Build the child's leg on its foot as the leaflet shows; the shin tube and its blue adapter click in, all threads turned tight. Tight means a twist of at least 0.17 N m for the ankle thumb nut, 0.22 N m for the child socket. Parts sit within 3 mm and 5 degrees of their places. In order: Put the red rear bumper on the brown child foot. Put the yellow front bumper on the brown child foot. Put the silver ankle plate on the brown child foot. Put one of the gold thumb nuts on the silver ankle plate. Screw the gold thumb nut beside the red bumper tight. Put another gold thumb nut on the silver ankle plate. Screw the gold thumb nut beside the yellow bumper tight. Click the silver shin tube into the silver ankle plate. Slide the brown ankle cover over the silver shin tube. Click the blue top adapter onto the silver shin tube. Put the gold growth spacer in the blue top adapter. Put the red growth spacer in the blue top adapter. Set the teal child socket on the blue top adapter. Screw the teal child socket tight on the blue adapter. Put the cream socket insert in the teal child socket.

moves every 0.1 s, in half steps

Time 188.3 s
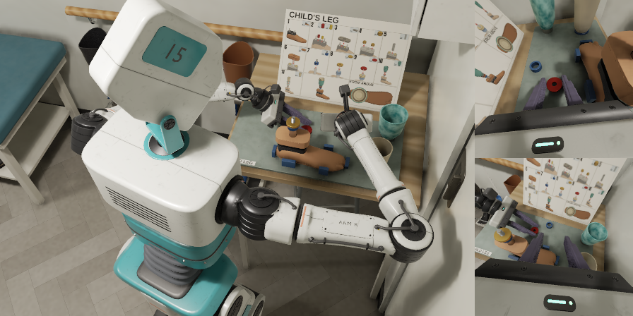C553 R559770488506571570600500492054e575729368 L540814516577563487483500401041e416764508

L500468500500498500490
L499436498500494500500
L496414495500492500500
L492408489500490500500
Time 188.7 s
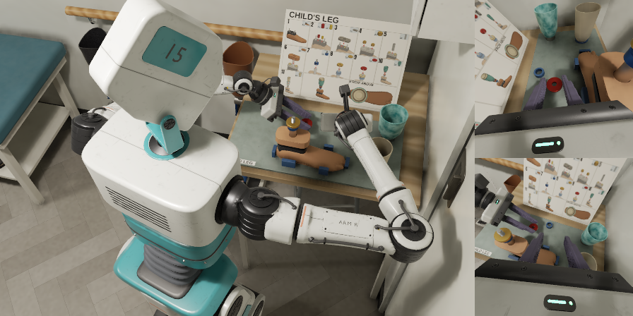C553 R559770488506571570600500492054e575729368 L540803515577563490487500401041e413759511

L491404482500490500500
L488406474500490500500
L484408469498490501500
L481410464497490500500
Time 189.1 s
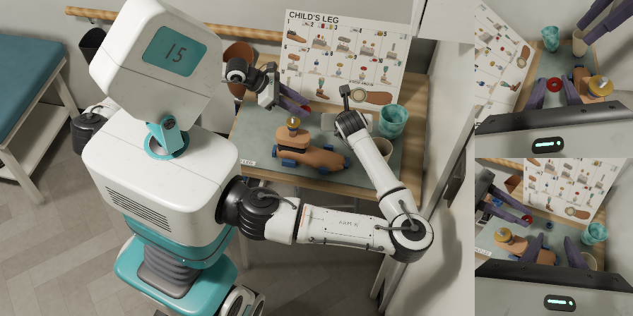C553 R559770488506571570600500492054e575729368 L537784511578563496494500400041e410750516

L479416456499490498500
L474422449500488500500
L471430442498488501500
L470446437498490501500
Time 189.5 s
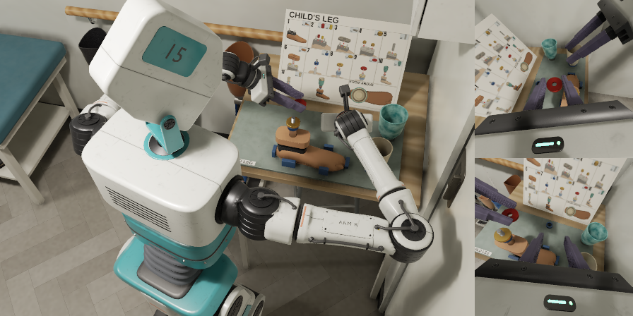C553 R559770487506571570600500492054e575729368 L531764499578563503504500400041e410744518

L475478446500494500500
L482506463500496500500
L491520482500496500500
L497520492
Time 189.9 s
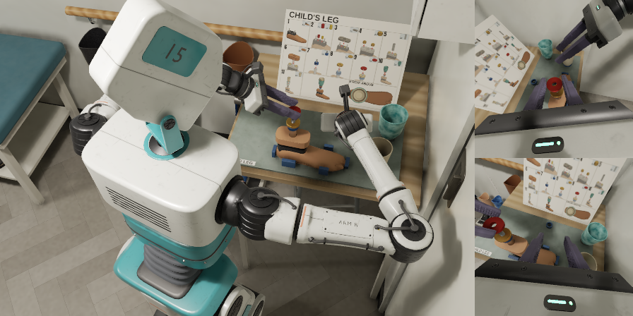C553 R559770488506571570600500491054e575729368 L527763490578563507509500400041e411744517

L499516498
L500510500
hold
hold
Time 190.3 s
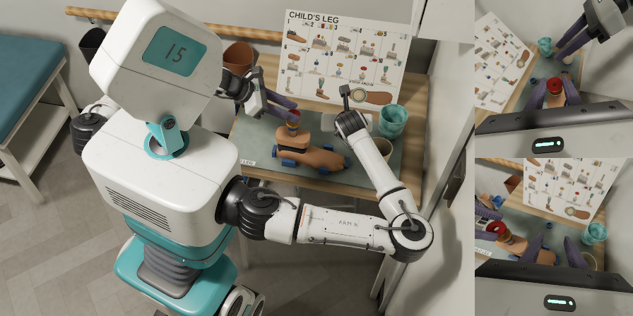C553 R559770488506571570600500491054e575729368 L527765490577563507509500400041e410745517

hold
L500502500
L500504500
L500508500
L500510500
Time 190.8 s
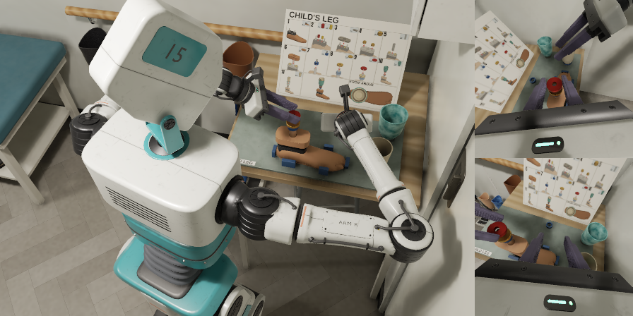C553 R559770488506571570600500492054e575729368 L527767490577563507509500400041e410746517

L500510500
L500510500
L500510500
L500510500
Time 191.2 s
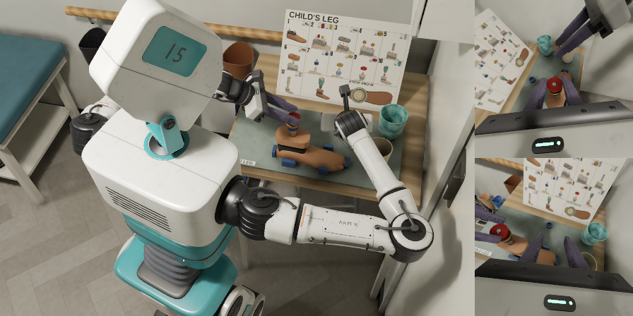C553 R559770488506571570600500492054e575729368 L527769490578563507509500400041e410747517

L500510500
L500510500
L500510500
L500510500
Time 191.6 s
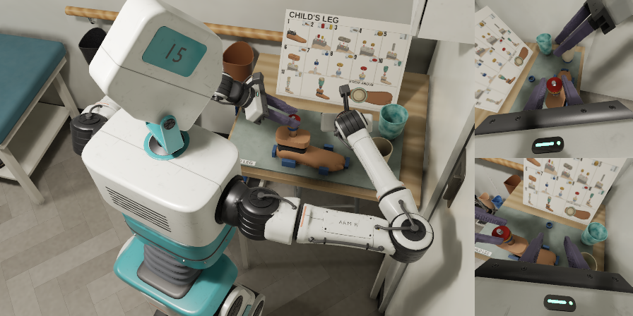C553 R559770488506571570600500491054e575729368 L527771490577563507509500400041e410749516

L500508500
hold
hold
L500504500498500501513
L500502500
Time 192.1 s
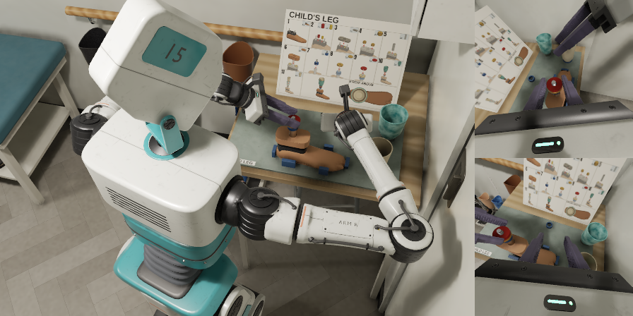C553 R559770487506571570600500491054e575729368 L527771490578563507509500400041e409749516

hold
hold
hold
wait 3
R530500513502512499540 L488476507500498497500e486484508
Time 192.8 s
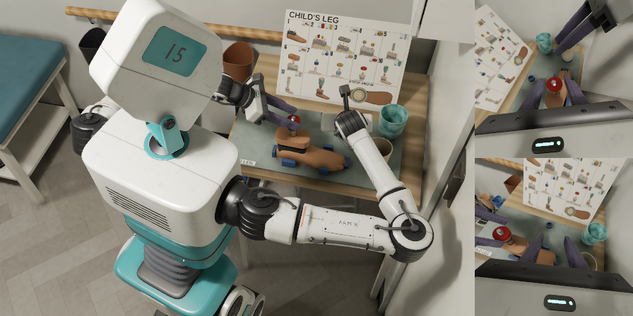C553 R560770488507571570600500490054e575729368 L527771490577563507509500400054e409749516

R560500527504524499540 L470458517
R580508537506530498540e504504529 L444474532501498494500
R594516542505534496540e506504538 L420504543501496492500
R597522542505534496500 L410524547500494490500
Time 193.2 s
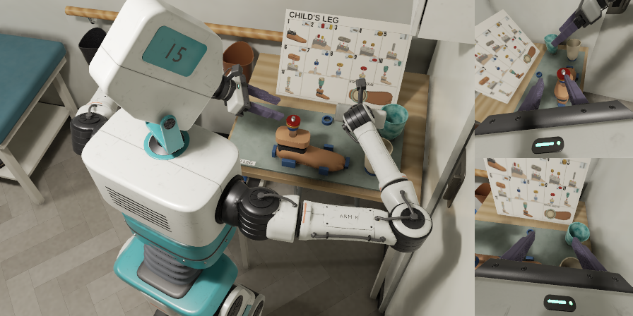C553 R578773496524568569595499467098e576730375 L513768498580559510512500401054e395747518

R597522542508536497500 L413536548500496490500
R597526539508536497500 L418540544503496490500
R593528537505534496500 L421546542501496492500
R576526531505530496500 L435544534500496493500e406494465
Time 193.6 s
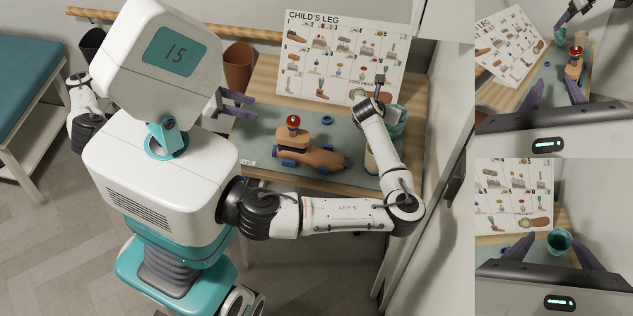C553 R599779505542565563583500444098e576734386 L495777507584553513516499401054e367751512

R557522522505524496500 L454540525501496494500
R535520514503514498500 L472532513
R519514508502508499500 L486522508502498499500
R510510503 L496514505
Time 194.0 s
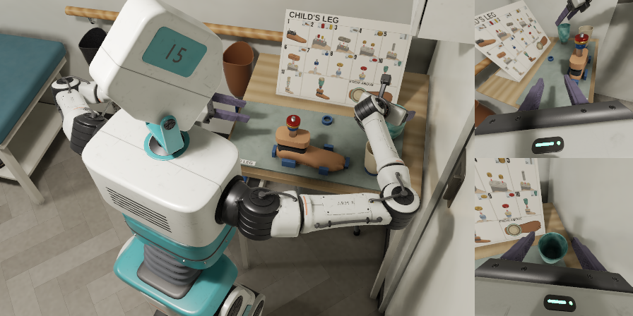C553 R606782508549563560577500436098e575737392 L489783510585550515517500401054e357751507

R502508499 L498510501499500498500
hold
L500500500500500500500
hold
hold
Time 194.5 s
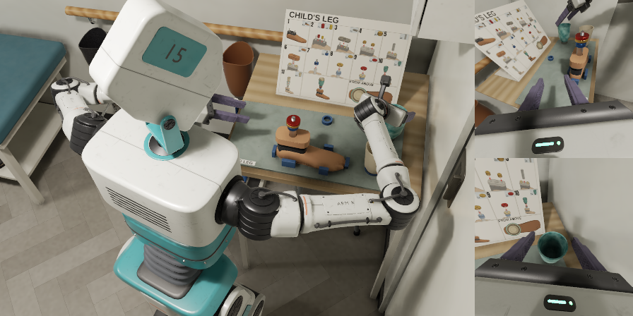C553 R606783507549563560577500436098e575738392 L489784510585550515517500401054e357751506

L500500500
R500504500
R500522500
R502538499
R502536499
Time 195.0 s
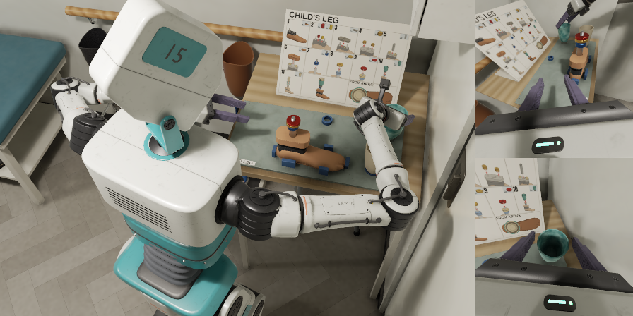C553 R606788507550563560577500436098e575739392 L489784510585550515517500401054e357751506

R500524500
hold
R500504500
hold
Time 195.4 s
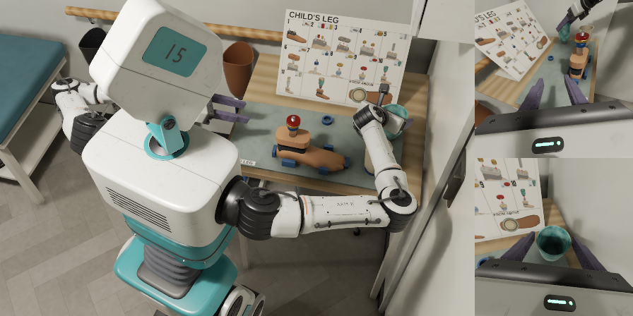C553 R606791507550563560577500436098e574741392 L489784510585550515517500401054e357751506

R500500500500500500483
hold
hold
hold
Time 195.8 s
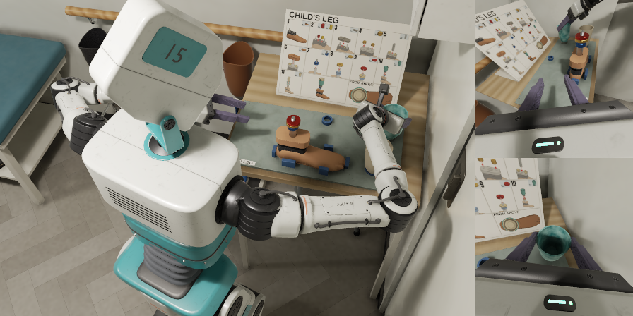C553 R606791507549563560577500436085e574741392 L489784510585550515517500401054e357751506

hold
R500500500500500500494
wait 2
R494466499500498500500
R486432498500494500500e506470488
R464416495500484500500e508460474
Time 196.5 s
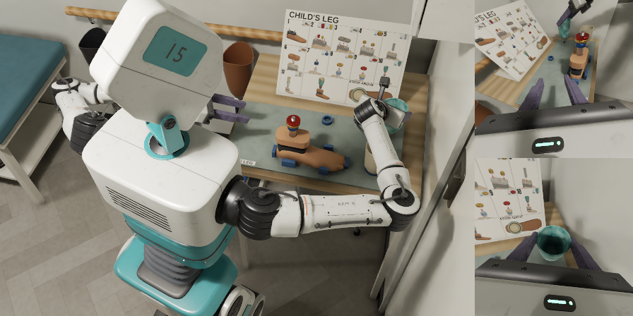C553 R603781507547563561580500439085e575738391 L489784510585550515517500401054e357751506

R438418491500478500500
R423424488500476500500
R415428487500474500500
R411434485500474500500
